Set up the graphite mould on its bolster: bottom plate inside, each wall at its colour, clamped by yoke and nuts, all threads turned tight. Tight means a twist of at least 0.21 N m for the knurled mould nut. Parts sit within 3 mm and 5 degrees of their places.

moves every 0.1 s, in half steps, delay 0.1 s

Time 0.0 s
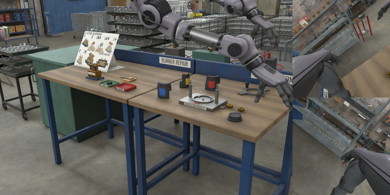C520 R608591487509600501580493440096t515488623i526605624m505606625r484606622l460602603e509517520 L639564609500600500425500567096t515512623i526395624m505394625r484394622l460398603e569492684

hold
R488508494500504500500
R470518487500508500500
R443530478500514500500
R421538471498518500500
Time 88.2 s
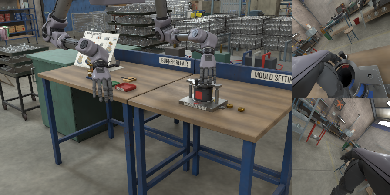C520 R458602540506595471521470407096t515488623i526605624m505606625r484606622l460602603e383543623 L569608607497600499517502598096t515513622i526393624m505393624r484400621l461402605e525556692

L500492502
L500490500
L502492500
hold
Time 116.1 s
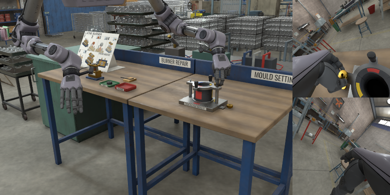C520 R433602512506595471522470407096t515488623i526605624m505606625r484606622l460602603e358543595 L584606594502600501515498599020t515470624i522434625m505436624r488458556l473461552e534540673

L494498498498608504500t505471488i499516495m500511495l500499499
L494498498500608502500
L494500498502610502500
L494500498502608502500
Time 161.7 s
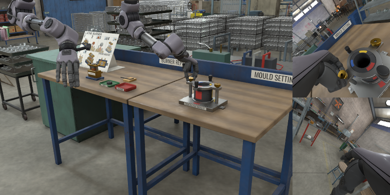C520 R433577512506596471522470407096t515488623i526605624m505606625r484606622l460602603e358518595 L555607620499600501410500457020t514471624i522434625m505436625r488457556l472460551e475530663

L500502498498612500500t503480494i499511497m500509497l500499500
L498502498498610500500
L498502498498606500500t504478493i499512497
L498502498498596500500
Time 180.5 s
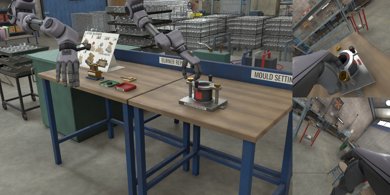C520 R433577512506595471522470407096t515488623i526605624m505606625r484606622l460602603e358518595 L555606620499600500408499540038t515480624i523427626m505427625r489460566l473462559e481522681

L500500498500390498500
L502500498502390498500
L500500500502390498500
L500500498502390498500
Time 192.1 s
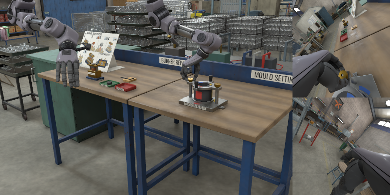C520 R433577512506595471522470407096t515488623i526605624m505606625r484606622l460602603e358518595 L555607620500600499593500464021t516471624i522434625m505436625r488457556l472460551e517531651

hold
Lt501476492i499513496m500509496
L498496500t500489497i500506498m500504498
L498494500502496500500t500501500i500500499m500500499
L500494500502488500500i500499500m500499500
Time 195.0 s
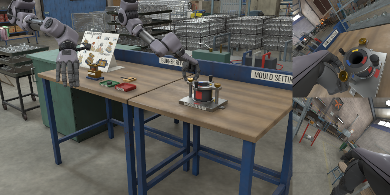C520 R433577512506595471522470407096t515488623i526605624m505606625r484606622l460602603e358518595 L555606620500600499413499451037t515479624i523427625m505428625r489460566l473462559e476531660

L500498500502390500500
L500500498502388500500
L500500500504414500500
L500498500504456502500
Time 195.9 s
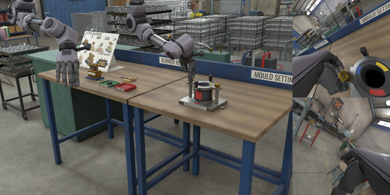C520 R433577512506595471522470407096t515488623i526605624m505606625r484606622l460602603e358518595 L555606620500600500473500404037t515479624i523427625m505428625r489460566l473462559e487536645

L500504500500504500500t500495500i499509500m500504500
L500502500500508500500t500496500i500504500m500504500
L498500500500516500500t500496500m500504500
L500500500500528500500t500501500i500499500
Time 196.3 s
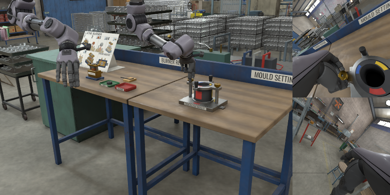C520 R433577512506596471522470407096t515488623i526605624m505606625r484606622l460602603e358518595 L555607620500600500469500405026t516474624i522433625m505433625r489460566l473462559e486536646

L500500500500560500500t500493498i500505499m500502499
L500500500500590500500t502476492i499515496m500510496r500500498l500500498
L498500500498606500500t504462483i498520493m500516492r500500497
L500500502498610500500t504459479i498522491m500520490l500500497
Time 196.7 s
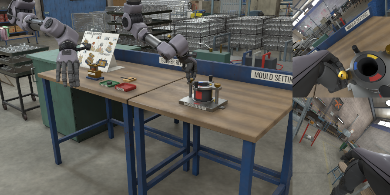C520 R433577512506596471522470407096t515488623i526605624m505606625r484606622l460602603e358518595 L555607619499600501429500430021t516471624i522435625m505435625r489460565l473462558e478533656

L500500502498608498500t504461480r500500497
L500498502500610498500t503460480i498522492m500520491r500500497l500500498
L500498502500610500500t503463482i498520493m500519492l500500498
L502500502498608500500t502466484i498519493m500518492r500500497l500500498
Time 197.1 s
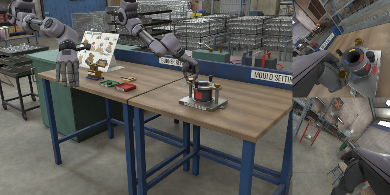C520 R433577512506596471522470407096t515488623i526605624m505606625r484606622l460602603e358518595 L554607619500600501400500500019t516469624i522435625m505435624r489460561l473462556e476526673

L502500502498602500500t502470488i499516495m500515494l500499498
L502498502498596500500t501475490i499514496m500512495r500499497l500499498
L502498500498592500500t500478492i499512496m500510496l500499498
L504500500498588502500t499481494i499511497m500509497r500499498l500499498
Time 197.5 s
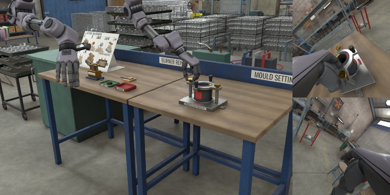C520 R433577512506596471522470407096t515488623i526605624m505606625r484606622l460602603e358518595 L554607620500600501424500565020t517470624i522435625m505435625r488459558l473461553e487519686

L504500500500580502500t499483494i499510497r500499499
L502498498500550502500t499481494r500499499l500499499
Lt498479493i499511497m500509496r500499499
Lt498477492i499512496m500510496r500499499
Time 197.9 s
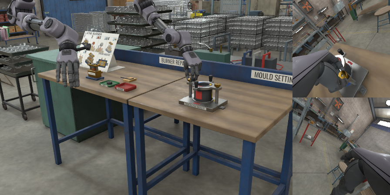C520 R433577512506596471522470407096t515488623i526605624m505606625r484606622l460602603e358518595 L555607620500600501460500592020t518471624i522435625m505436625r488458556l472460551e498516691

Lt498475491i499513496m500511495
L502500500500508500500t499469488i499516495m500514494
L502500500500532500500t501460480i498521492m500518491
L502500500500558500500t502459479m500519491
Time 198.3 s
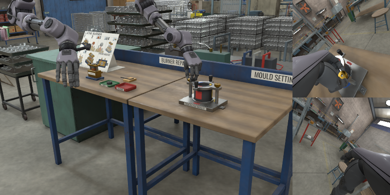C520 R433577512506596471522470407096t515488623i526605624m505606625r484606622l460602603e358518595 L555607620500600500463500593020t517471624i522436625m505436624r488457556l472460551e501515691

L502500500500572500500t502457478i498523491m500521490
L502498498498568500500
L502498498498544502500
L502498498500518502500
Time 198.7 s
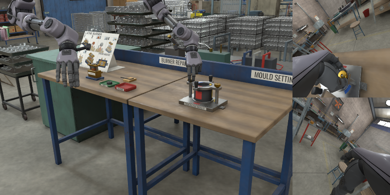C520 R433577512506596471522470407096t515488623i526605624m505606625r484606622l460602603e358518595 L555607620501600500507500600019t517470624i522436625m505437625r488457556l472460551e513512691

hold
L502498498500502500500
L502498498500510500500
L502500498500540500500
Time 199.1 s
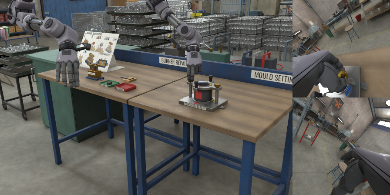C520 R433577512506596471522470407096t515488623i526605624m505606625r484606622l460602603e358518595 L555607620500600500511500599019t517470624i522436625m505437625r488457556l472460551e514512691

L502500498500564500500
L502498498500552500500t500457478
hold
hold
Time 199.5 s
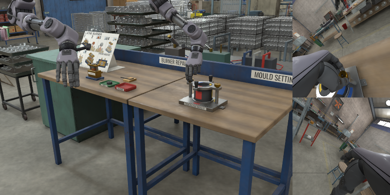C520 R433577512506595471522470407096t515488623i526605624m505606625r484606622l460602603e358518595 L555607620500600500541500591019t519470624i522436625m505437624r488457556l472460551e519514687

hold
L500500498500530500500
L500500498500552500500t497458478m500519490
L500498498500544502500
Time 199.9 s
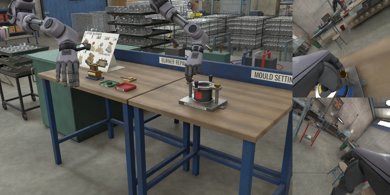C520 R433577512506596471522470407096t515488623i526605624m505606625r484606622l460602603e358518595 L555607620500600500551499586019t519470624i522436625m505437625r488457556l472460551e520515683

hold
hold
hold
Lt497477492i499512496m500510496
Lt501500500i500501500m500501500
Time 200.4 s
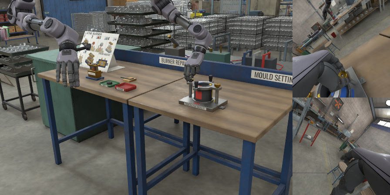C520 R433577512506596471522470407096t515488623i526605624m505606625r484606622l460602603e358518595 L555607620500600501562500579019t519471624i522436625m505437625r488457556l472460551e521516682

Lt500501500i500499500m500499500
hold
Lt498499500i500499500m500499500
Lt498500500i500499500m500499500
Lt498504499i500495500m500495500r500500501
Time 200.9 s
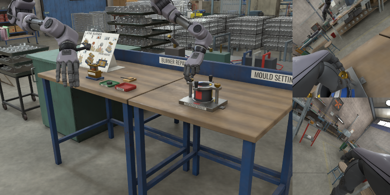C520 R433577512506596471522470407096t515488623i526605624m505606625r484606622l460602603e358518595 L555607620500600501563500578024t520474625i522434626m505435625r488457556l472460551e521516681

Lt496507499i501492500m500490500r500502505l500501504
Lt495508499i501494500m500492500r500503506
Lt496504500m500496500r500503507l500501504
Lt498500500r500501505l500501504
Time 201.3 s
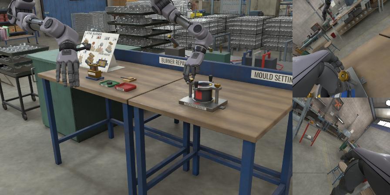C520 R433577512506595471522470407096t515488623i526605624m505606625r484606622l460602603e358518595 L555607620500600500563500578039t515481624i523427626m505427625r489460562l473461555e521516681

Lr500500504l500501504
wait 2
Lr500500501
Ll500500501
L500490500
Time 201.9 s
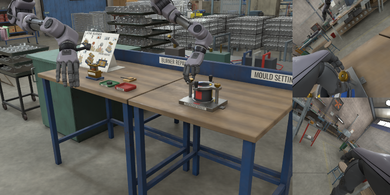C520 R433577512506595471522470407096t515488623i526605624m505606625r484606622l460602603e358518595 L555607620500600501563500578038t515480624i523427626m505427625r489460566l473462559e521516681

L502470500
L508456494500494500500
L519452483500482500500
L535466469500464500500
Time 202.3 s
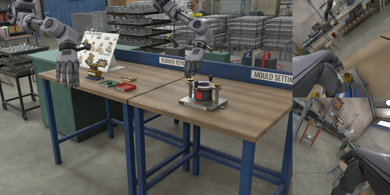C520 R433577512506596471522470407096t515488623i526605624m505606625r484606622l460602603e358518595 L556599618500600501558500581038t515480624i523427626m505427625r489460566l473462560e524511686

L554484452500446500500
L564498442498436498500
L568502438498434498500
L568504440500434498500
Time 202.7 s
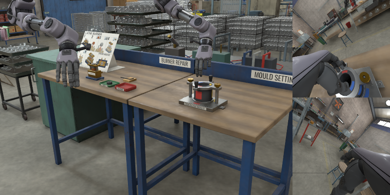C520 R433577512506595471522470407096t515488623i526605624m505606625r484606622l460602603e358518595 L569597608500600500521500598038t515480624i523427626m505427625r489460566l473462560e524514682

L566504442500436500500
L556504450500444498500
L547502458500452498500
L533502469500466498500
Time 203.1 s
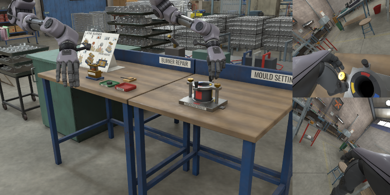C520 R433577512506595471522470407096t515488623i526605624m505606625r484606622l460602603e358518595 L581598597499600500480500598038t515480624i523427626m505427625r489460566l473462560e521522672

L521502479500478498500
L514502490500488498500
L508500494500492498500
hold
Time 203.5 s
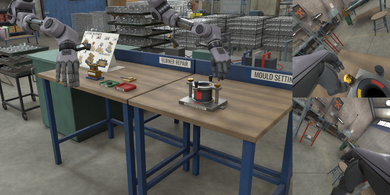C520 R433577512506595471522470407096t515488623i526605624m505606625r484606622l460602603e358518595 L584598594500600500469500595038t515480624i523427626m505427625r489460566l473462560e520525668

hold
hold
L500514500t500501501i500498500m500499501
L500526500
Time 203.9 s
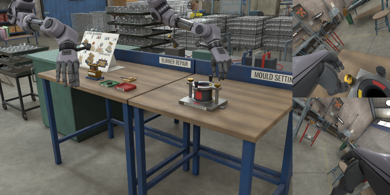C520 R433577512506596471522470407096t515488623i526605624m505606625r484606622l460602603e358518595 L584599594500600500469500595038t515480624i523427626m505427625r489460566l473462560e520525667

L498534500m500499500
L498532500
L500528500
L502522500
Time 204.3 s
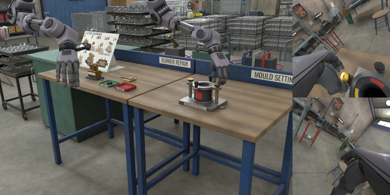C520 R433577512506595471522470407096t515488623i526605624m505606625r484606622l460602603e358518595 L584605594500600500469500595040t515481625i523425626m505426625r489460566l473462560e519527663

L500512500
hold
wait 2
Lt500495500i500505500m500503500
Lt500494500i499506500m500505500
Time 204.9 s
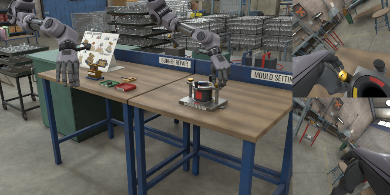C520 R433577512506596471522470407096t515488623i526605624m505606625r484606622l460602603e358518595 L584607594500600500469500595040t515481625i523425626m505426625r489460566l473462560e519527662

Lt500494500i499506500
Lt500494500i499506500m500505500
Lt500495500i499506500m500505500
Lt500494499i499506499m500505500
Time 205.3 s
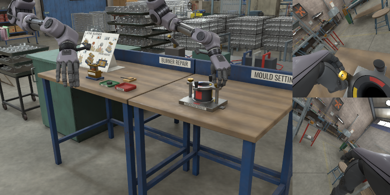C520 R433577512506595471522470407096t515488623i526605624m505606625r484606622l460602603e358518595 L584607594500600500469500595026t515474625i522433626m505432625r489460566l473462560e519527662

Lt500500499i500502499m500505500
Lm500505500
Lt501497499i500503499m500500499
Lt502479495i499511498m500506497r500500498l500500499
Lt504464486i499518494m500513493r500500497l500500497
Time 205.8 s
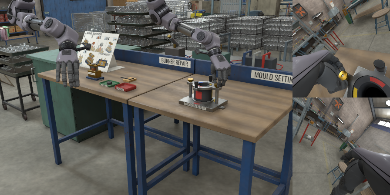C520 R433577512506595471522470407096t515488623i526605624m505606625r484606622l460602603e358518595 L584607594500600500469500595024t515474624i522434625m505436625r489460566l473462560e519527662

Lt505460482i498522492m500518492
Li498523491r500500497
Lt506459480i498524490m500519491r500500497l500500498
L500500500500516502500t507457477i498525489m500519490l500500498
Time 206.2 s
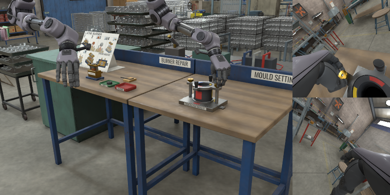C520 R433577512506596471522470407096t515488623i526605624m505606625r484606622l460602603e358518595 L584607594500600500468500595019t514470624i522435626m505437625r489460562l473462557e519527662

L500500500500544502500r500500497l500500498
L500500498500566500500l500500498
L498500498500574500500t504458478i498527489r500499497l500499498
L496498498500558500500
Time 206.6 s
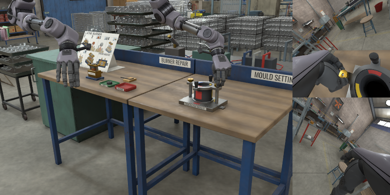C520 R433577512506595471522470407096t515488623i526605624m505606625r484606622l460602603e358518595 L585607594500600500500500600019t520469624i522433626m505439624r489460559l473462554e527525658

L494498498500534502500t498459478m500517491r500499498l500499498
hold
Lt495459478m500516491r500499499l500499498
hold
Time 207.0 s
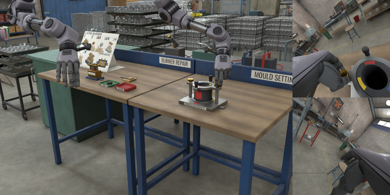C520 R433577512506595471522470407096t515488623i526605624m505606625r484606622l460602603e358518595 L585607594500600500520500598018t523469624i522433626m505440624r488459557l472461552e530524656

Lt497478492i499515496m500508496
Lt501500500i500501500m500501500r500501500l500501501
Li500499500m500499500
Lt499500500
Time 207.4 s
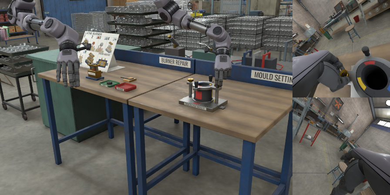C520 R433577512506595471522470407096t515488623i526605624m505606625r484606622l460602603e358518595 L585607594500600500520500598020t524471624i522432626m505439625r488459556l472461552e530524656

Lt499500500i500499500m500498500
hold
Lt499504499i500496499m500494499r500500501
Lt495508499i501493499m500488499r500501505l500501504
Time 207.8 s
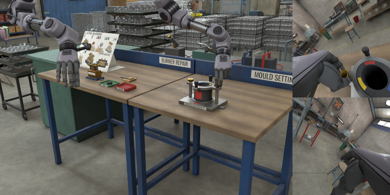C520 R433577512506595471522470407096t515488623i526605624m505606625r484606622l460602603e358518595 L585607594500600500520500598024t523473625i522431626m505437625r488459556l473461552e530524656

Lt493510499m500486499r500501506l500501505
Lt494506500i500497500m500492500r500501506l500501505
Lt496502501i500501500m500498501r500500505l500500504
hold
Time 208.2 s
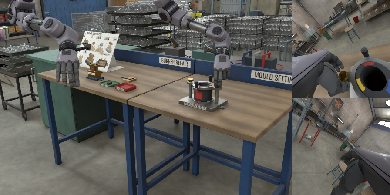C520 R433577512506595471522470407096t515488623i526605624m505606625r484606622l460602603e358518595 L584607594500600500520500598043t517482624i523424625m505424624r489460563l473462557e530524656

hold
Lm500501500
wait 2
L500490500
L500472500
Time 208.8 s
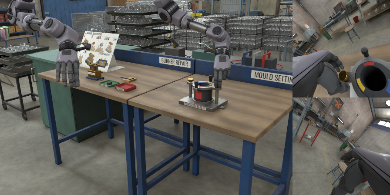C520 R433577512506595471522470407096t515488623i526605624m505606625r484606622l460602603e358518595 L584606594500600500520500598041t515481625i523426625m505426625r489460565l473462559e530524656

L498450502r500500501
L494434506
L484424515
L473418521
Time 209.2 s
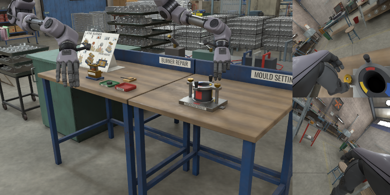C520 R433577512506596471522470407096t515488623i526605624m505606625r484606622l460602603e358518595 L583594595500600501520499598041t515481625i523426625m505426625r489460566l473462559e531520667

L465420525
L467426523
L471438521
L477452517
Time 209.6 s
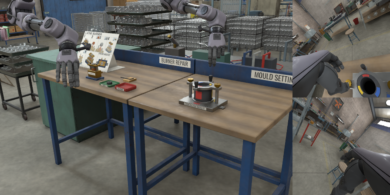C520 R433577512506596471522470407096t515488623i526605624m505606625r484606622l460602603e358518595 L576578600500600501520499598041t515481625i523426625m505426625r489460566l473462559e535507683

L484468511
hold
hold
hold
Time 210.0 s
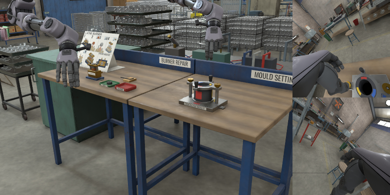C520 R433577512506596471522470407096t515488623i526605624m505606625r484606622l460602603e358518595 L574574601500600500520500598041t515481625i523426625m505426625r489460566l473462559e537501687

L500500500
hold
hold
hold
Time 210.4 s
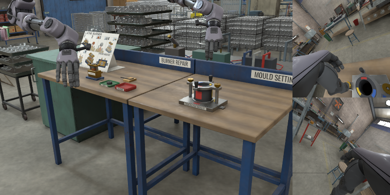C520 R433577512506595471522470407096t515488623i526605624m505606625r484606622l460602603e358518595 L574574601500600500520500598041t515481625i523426625m505426625r489460566l473462559e537501687

hold
hold
hold
hold
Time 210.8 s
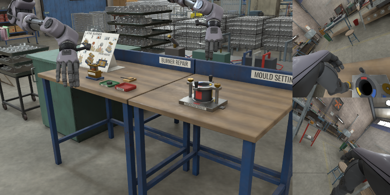C520 R433577512506595471522470407096t515488623i526605624m505606625r484606622l460602603e358518595 L574574601500600500520500598041t515481625i523426625m505426625r489460566l473462559e537501687

done
